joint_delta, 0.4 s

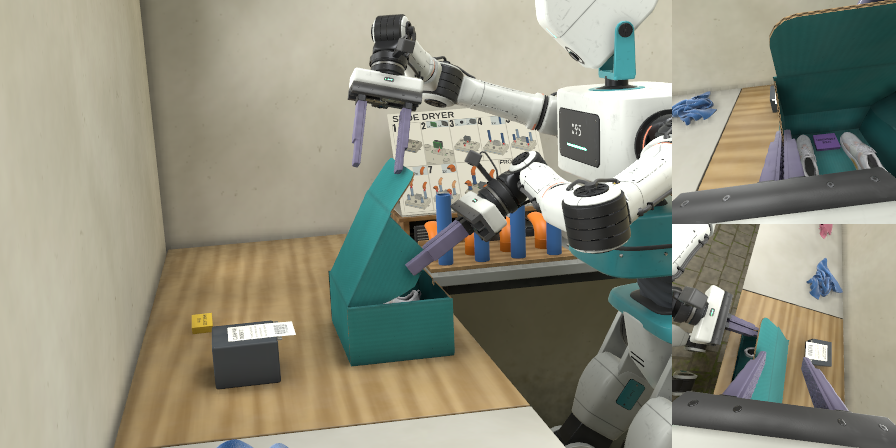R joints 108 13 -76 72 -78 84 -30, 537 54 339, 22 43 -88, 97 0 24, 66. L joints 76 42 -85 138 -157 98 91, 497 142 168, 83 3 -55, 5 -100 2, 2. Torso joints 303. Base. Camera 774 1655 568, -9 -97 -20, -99 11 -7

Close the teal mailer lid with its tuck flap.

R462505481513538503512501 L499500502498504498500498 T501 B500500500
